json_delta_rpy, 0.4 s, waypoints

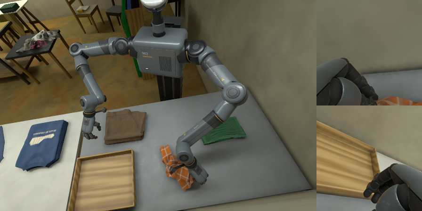R 549 -300 198, -2 0 -100, 100 -7 -2, 34, tips 17 21 124, 26 72 125, 6 72 124, -15 72 121. L 624 338 107, 3 5 -100, -45 -89 -6, 0, tips 16 -42 124, 24 -52 125, 6 -52 125, -13 -48 121. Base. Camera 760 255 999, -51 -24 -82, -29 95 -10

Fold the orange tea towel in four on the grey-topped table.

{"right": {"position": {"x": -0.2, "y": -0.1, "z": -0.5}, "grip": 0.35, "thumb": {"thumb_x": 0.1, "thumb_y": 0.0, "thumb_z": -0.8}, "index": {"index_x": 0.0, "index_y": 0.0, "index_z": 0.3}, "middle": {"middle_x": 0.0, "middle_y": 0.1, "middle_z": 0.0}, "ring": {"ring_x": -0.4, "ring_y": -0.1, "ring_z": 0.0}}, "left": {"position": {"x": -30.3, "y": 16.4, "z": 37.4}, "rotation": {"roll": 2.4, "pitch": -0.8, "yaw": -10.3}, "thumb": {"thumb_x": 6.4, "thumb_y": -36.6, "thumb_z": -19.7}, "index": {"index_x": -2.0, "index_y": 23.0, "index_z": -11.0}, "middle": {"middle_x": 0.0, "middle_y": 11.2, "middle_z": -6.3}, "ring": {"ring_x": 0.5, "ring_y": 0.0, "ring_z": 0.0}}}
